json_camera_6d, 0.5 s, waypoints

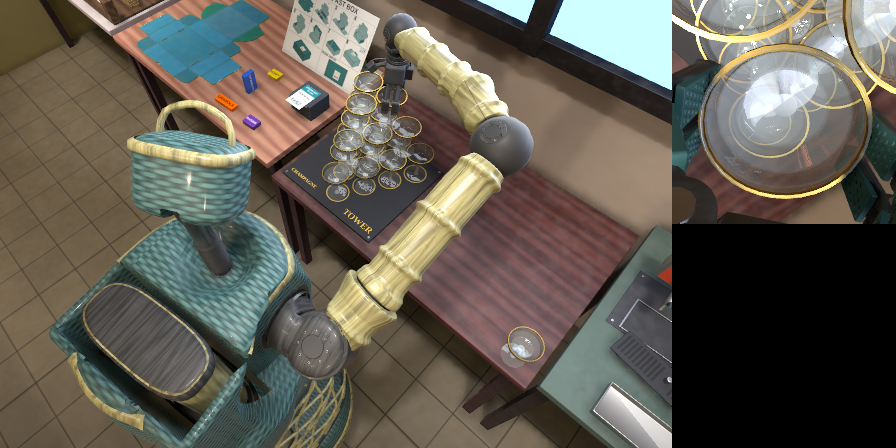R 173 -379 1334, 2 53 85, 25 -83 50, 90. Base. Camera 1279, -3 -53 -85
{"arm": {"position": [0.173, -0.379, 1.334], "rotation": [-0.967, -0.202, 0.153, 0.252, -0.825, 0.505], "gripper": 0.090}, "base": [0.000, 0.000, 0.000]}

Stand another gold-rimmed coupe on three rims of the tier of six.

{"arm": {"position": [0.173, -0.378, 1.337], "rotation": [-0.967, -0.203, 0.153, 0.253, -0.825, 0.505], "gripper": 0.112}, "base": [0.000, 0.000, 0.000]}
